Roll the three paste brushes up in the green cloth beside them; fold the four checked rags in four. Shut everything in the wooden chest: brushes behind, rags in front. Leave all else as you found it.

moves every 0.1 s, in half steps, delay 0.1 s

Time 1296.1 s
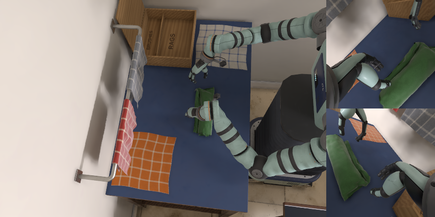C566 R514819423514598484406509468049t513509605i518571606m504570606e592799469 L511820376522597513595481476050t513492604i518429606m503429606e570798311

R496486470504514483500t500482499i500517499m500518499 L512494466516494500500t500514500m500486500
R496488472504514483500 L512494468514494500500i500493500
R498488472502514484500 L512494468514494500500t500503500m500497499
R496488472502514484500 L512492470516494500500i500499500
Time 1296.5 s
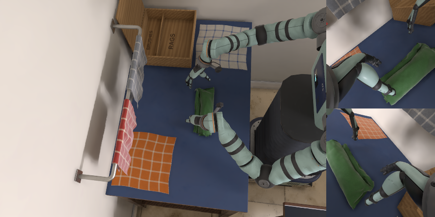C566 R514817417525595484405522479080t513491604i518588605m504588605e585795464 L513819369521594525596485479078t513506604i518415606m503416606e575802303

R496488472504514483500t500499500m500501500 L512494470514494498500
R498492472502512486500 L511500478512494498500
R500498472500510488500 L508504487510496499500
R500502472500510488500 L507506495508498499500
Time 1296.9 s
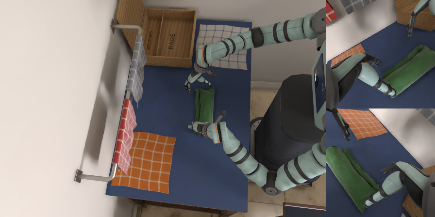C566 R513816410535592483406533488080t513490604i518588605m504589605e580791458 L515819364520591535597486481078t513506605i518415606m503416605e581804299

R500504472498510486500 L508508501506498499500
R502504469498510486500 L506510503506498499500
R502504469500510488500 L506510503506498499500
R500506472498510488500 L508510501506498499500
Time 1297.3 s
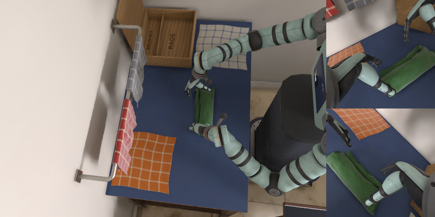C566 R513818403543588479410543495080t513490604i518588605m504589605e576789452 L516822365520589540597486482078t513506605i518415606m503416605e584806298

R500504472498510488500 L506510501506498499500
R502504471498510488500 L506510503506500499500
R502506469498510488500 L508510503506500499500
R502506471500510488500e483478480 L506510503506498499500
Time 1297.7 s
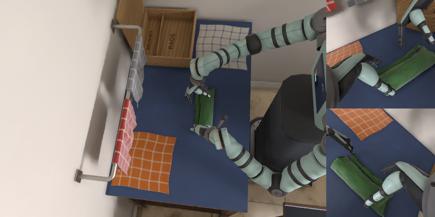C566 R513820397550583475415552502080t513490604i518588605m504589605e574786446 L517824365520587544597486482078t513506605i518415606m503416605e587808298

R503506473501508490500e484478484 L506510503506498499500
R502508484499506494500 L507512505
R503510490498504496500 L505512507
R505510493 L505514509
